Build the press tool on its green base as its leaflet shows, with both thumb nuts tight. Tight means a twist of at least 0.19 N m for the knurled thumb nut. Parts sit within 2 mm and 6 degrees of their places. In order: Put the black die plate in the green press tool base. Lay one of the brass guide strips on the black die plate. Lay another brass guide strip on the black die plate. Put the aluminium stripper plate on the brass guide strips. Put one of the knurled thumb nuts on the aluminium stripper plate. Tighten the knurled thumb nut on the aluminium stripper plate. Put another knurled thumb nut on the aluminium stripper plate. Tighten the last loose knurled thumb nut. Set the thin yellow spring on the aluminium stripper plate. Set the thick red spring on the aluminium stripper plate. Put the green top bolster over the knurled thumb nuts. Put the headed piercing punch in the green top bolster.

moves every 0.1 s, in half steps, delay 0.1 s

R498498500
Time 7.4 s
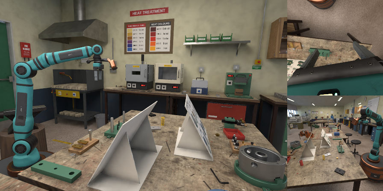C509 R409524582500600500499500600110

E504509
E514533
E528567
E542602
E552627
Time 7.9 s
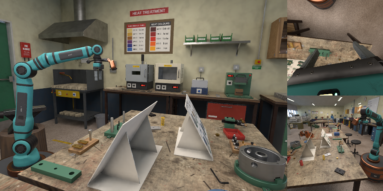C509 R409524582500600500499500600110

E556637
E554630
E544607
E530571
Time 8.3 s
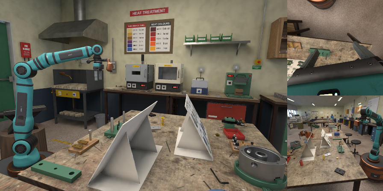C509 R409524582500600500499500600110

hold
hold
hold
hold
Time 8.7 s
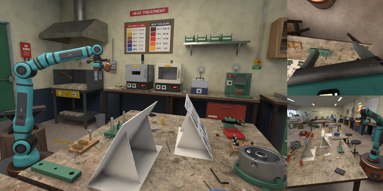C509 R409524582500600500499500600110

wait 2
R512506504500498496500
R528516510500496492500
R558536523500490484500
R583552531500486478500
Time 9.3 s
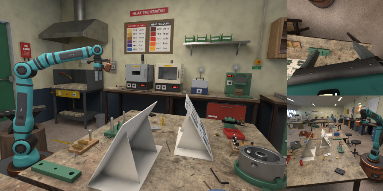C509 R412526583502600500498500600110

R601562539503484472500
R608566544504484470500
R609566545504482468500
R610566545505482468500
